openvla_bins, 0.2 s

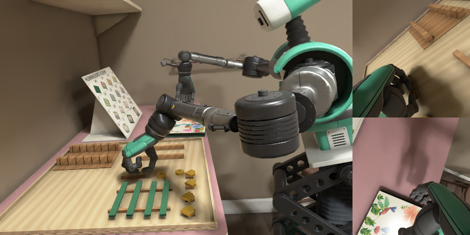R 16 -60 1368, -18 91 -37, 27 41 87, 70, tips 15 4 124, 21 89 125, 4 89 125, -13 90 122, -27 90 109. L -103 163 840, 7 96 26, 100 -5 -6, 1, tips 18 -34 106, 19 -56 108, 7 -44 66, -10 -40 59, -21 -40 53. Base. Camera 385, -7 -96 -26

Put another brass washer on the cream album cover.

128 128 128 128 128 128 185 128 128 128 128 128 128 128 128 128 128 128 128 128 128 128 134 112 141 129 143 132 0 128 128 128 128 128 128 128 128 128 128 128 128 128 128 128 128 128 128
